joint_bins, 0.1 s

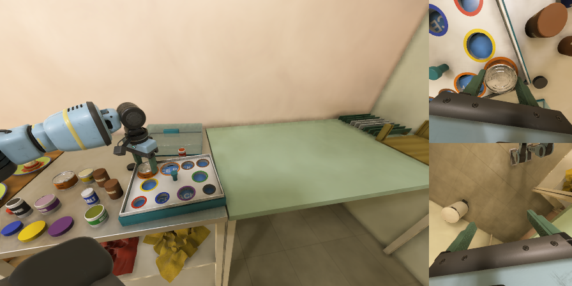R joints 37 126 25 112 136 -101 33, 340 -369 337, 0 0 -100, 0 100 0, 110. L joints 121 78 -88 99 90 -92 26, 470 486 63, 0 0 -100, -8 100 0, 63. Torso joints 348. Base. Head 30 32. Camera 212 44 450, 74 42 -53, 49 -87 0

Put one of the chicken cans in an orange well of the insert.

128 128 128 128 128 128 128 255 128 128 128 128 128 128 128 181 128 128 128 128 128 128
